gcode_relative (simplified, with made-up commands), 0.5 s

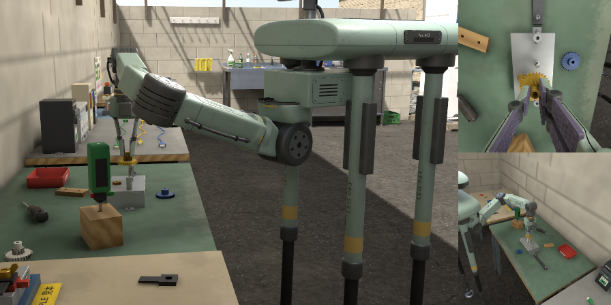R 533 -321 152, 1 -1 -100, -94 34 -1, 13. Base. Camera 940 1078 444, -45 -87 -21, -89 46 0

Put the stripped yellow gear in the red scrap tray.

G91 G1 X49.4 Y-93.0 Z2.8 A-11.9 B-9.4 C1.0 S0.0
